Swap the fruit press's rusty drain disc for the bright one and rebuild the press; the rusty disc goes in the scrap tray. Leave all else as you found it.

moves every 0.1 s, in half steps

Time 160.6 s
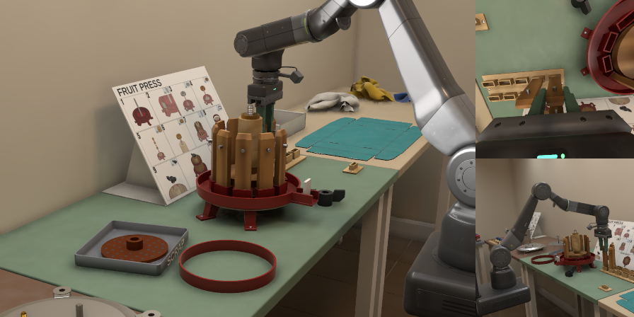C516 R519600662500600501453501412033e569504593

hold
R501500498
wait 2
R501480498
R501458496
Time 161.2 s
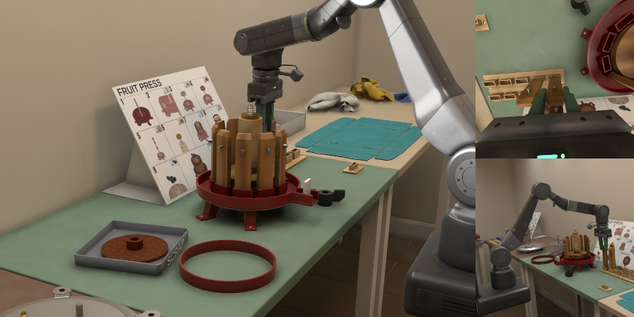C516 R519598662500600500453501412033e570504593

R502442494499498502500
R503440486499494502500
R507446464500486500500
R510450438500476500500
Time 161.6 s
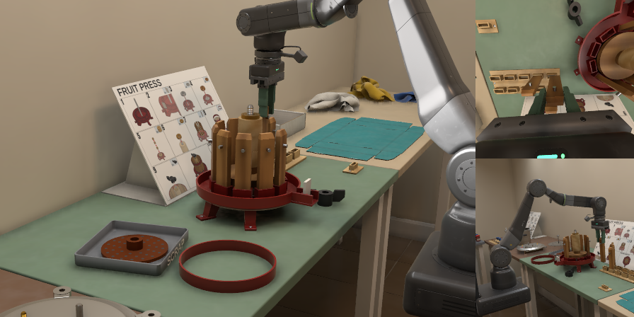C516 R520586657500600500460500409033e574499589

R515452412500468500500
R518452396500464500500
R520460386500460500500
R521470384498460499500
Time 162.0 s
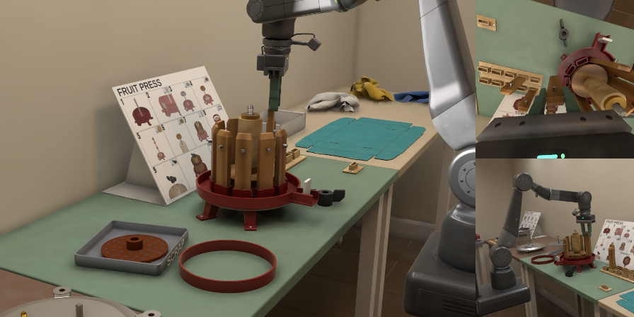C516 R524577635499600501486500401033e584489573

R521478389498462499500
R520486397500464500500
R517500417500472500500
R514512439498480499500
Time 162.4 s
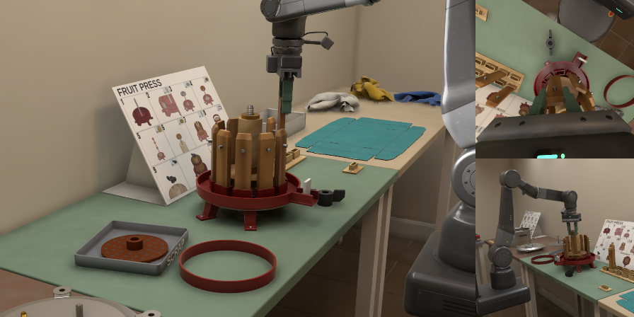C516 R528576615500600501510501400033e595484561

R508522467498488499500
R505526487
R501520498
R500508500
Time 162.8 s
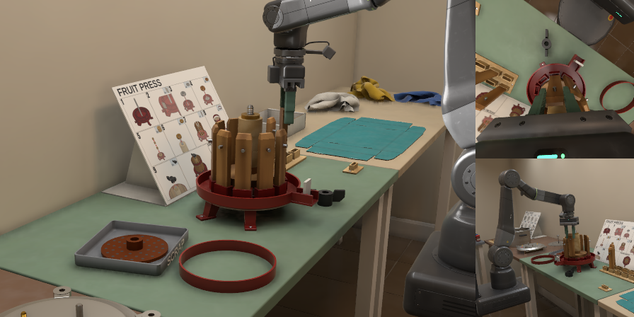C516 R529581612500600500514500401033e595483560

hold
hold
R502500501
R501504503
R501508503
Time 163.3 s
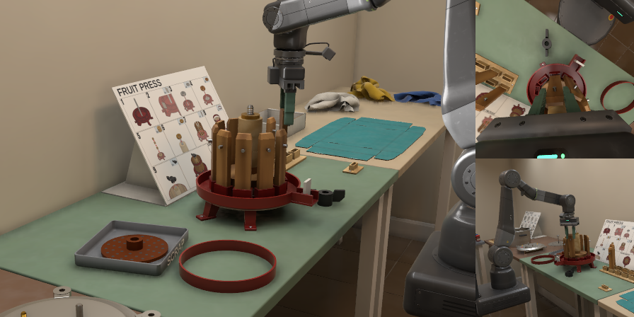C516 R529581612500600500514500401033e595483560

R502508501
R503508499
R503510499
R503510499
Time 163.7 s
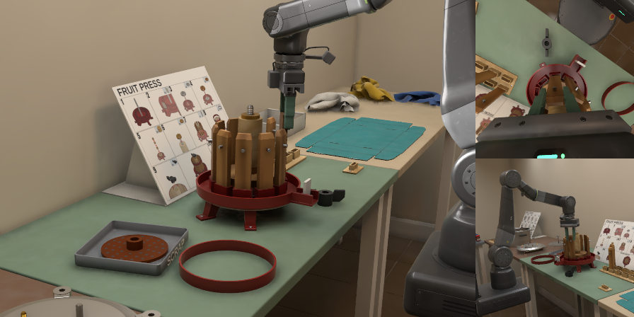C516 R529584612500600500514500401033e594484561

R501510498
R501510498
R501510498
R500510500
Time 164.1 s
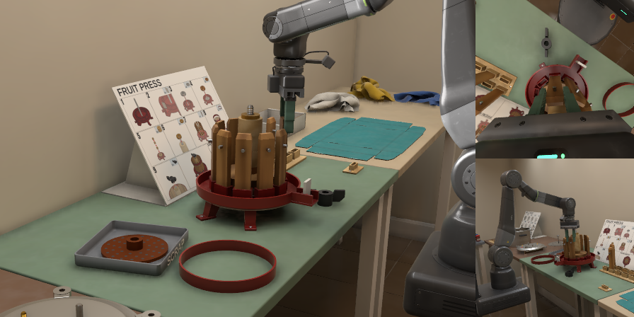C516 R529586612500600500514500401033e593484561

R500510500
R500508500
R501508498
R501510498
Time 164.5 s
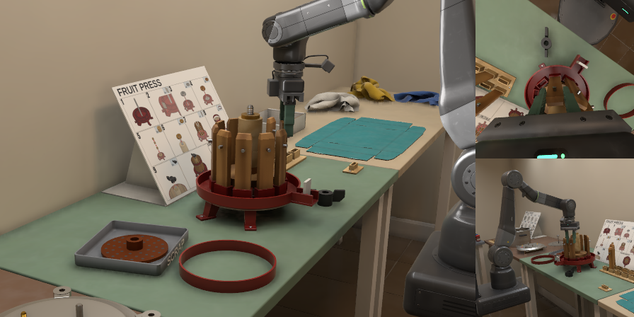C516 R529588612500600500514500401033e592484562

R501510498
R501506498500500500510
R500502500500500500507
R502500501
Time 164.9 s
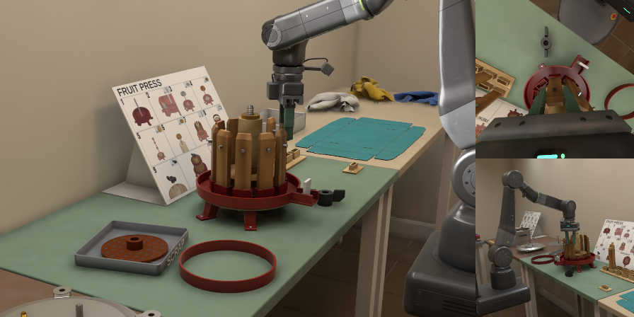C516 R529590612501600500514500401033e591485562

hold
hold
hold
R501500498
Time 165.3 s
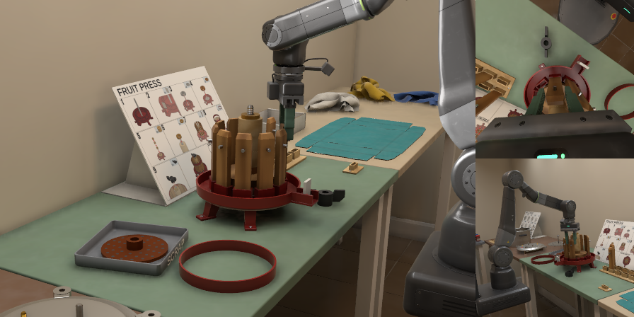C516 R529590612500600500514500401040e591485562

hold
hold
hold
hold
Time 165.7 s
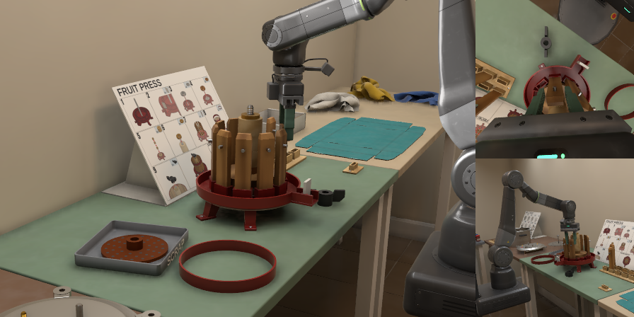C516 R529590612500600500514500401040e591485562

R501474498
R502450501
R502446511502504501500
R501458528500508500500
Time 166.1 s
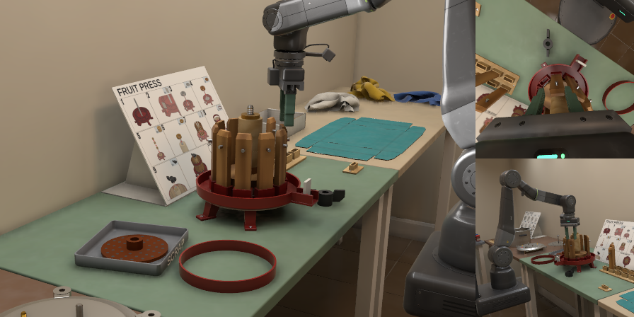C516 R529581614500600501512501401040e594484561

R499478557500516500500
R497496586500524500500
R495506609500532500500
R496508622500536500500
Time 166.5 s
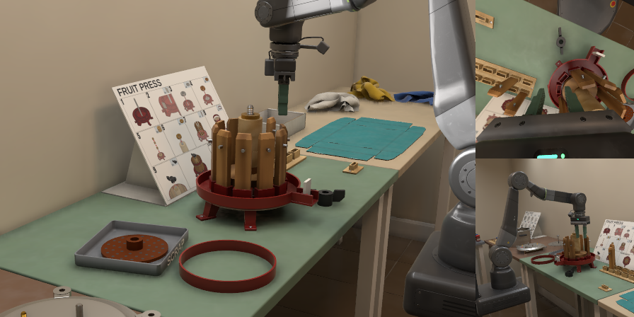C516 R528580634500600500492500400040e588487569

R497508626500538500500
R497506626500538500500
R496506624502536501500
R496508618502534501500
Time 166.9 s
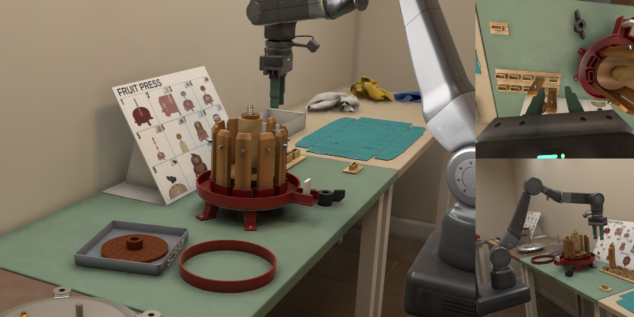C516 R526582661500600499465499406040e578496586

R497514597502528501500
R499520572502520501500
R499524538502512501500
R500528513
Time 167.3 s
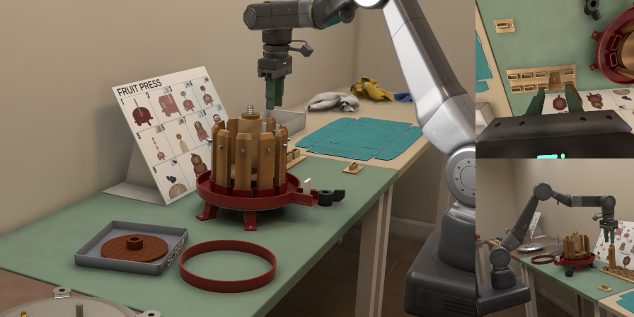C516 R526587675500600500453500412040e573504598

R500520500
R501508498
hold
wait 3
R499498496
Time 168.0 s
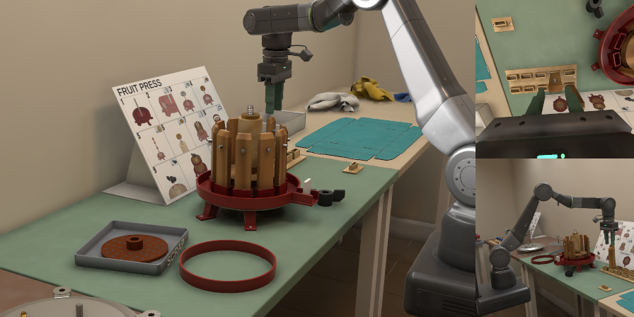C516 R526589675500600500453500412040e573505599

hold
hold
hold
R501514496
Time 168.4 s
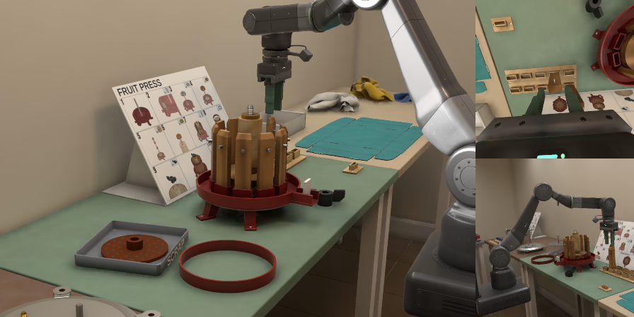C516 R525589675500600500453500412040e573505599

R499530496
R499538496
R501538496
R501534498
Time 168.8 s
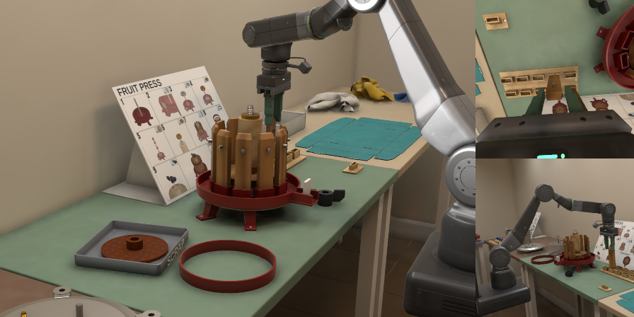C516 R525597674500600500453500412040e571506600

R501528498
R501514496
hold
R501498498
R501498498500500500460
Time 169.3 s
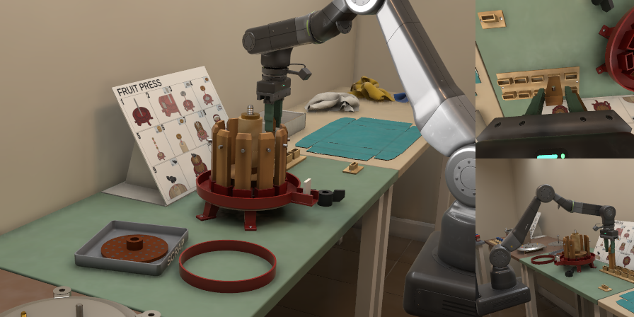C516 R525600674500600500453500412040e571507601

hold
R501498498
hold
hold
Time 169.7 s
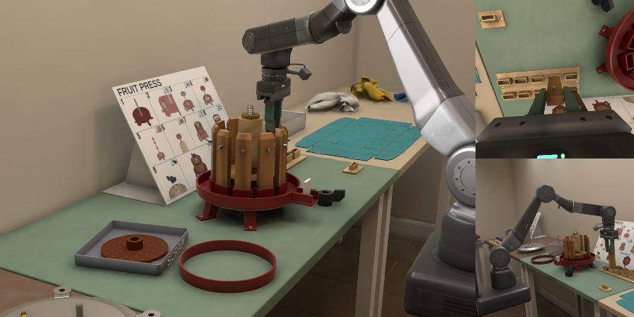C516 R525600674500600500453500412033e571507601

hold
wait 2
R501478498
R501454496
R501438492500496500500
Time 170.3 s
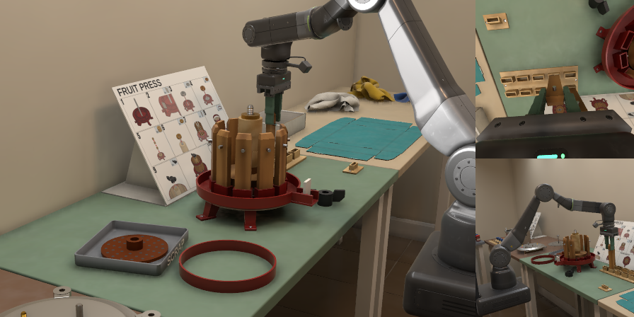C516 R525594674500600500453500412033e572506600

R497438484500488500500
R494438464500468500500
R493438438500450500500
R490442416500436500500
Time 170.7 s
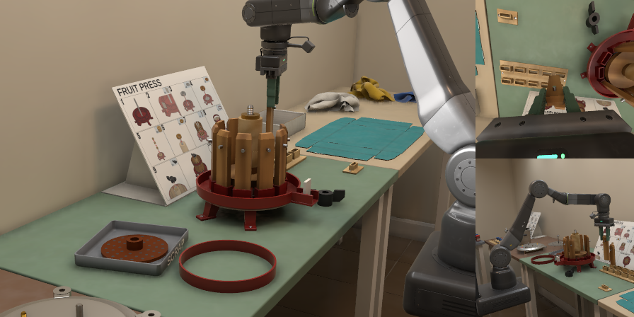C516 R524581665500600500479500402033e575500593

R491450401500426500500
R495464390500422500500
R499478385500422500500
R501488386500426500500
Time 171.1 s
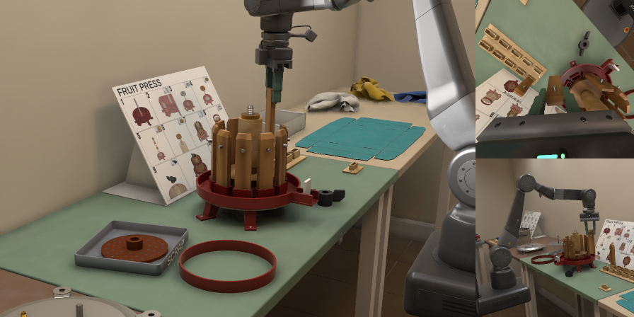C516 R523575641500600500536500407033e582491577

R501496392500432500500
R502504411498444499500
R502514437498460499500
R500524464500478500500
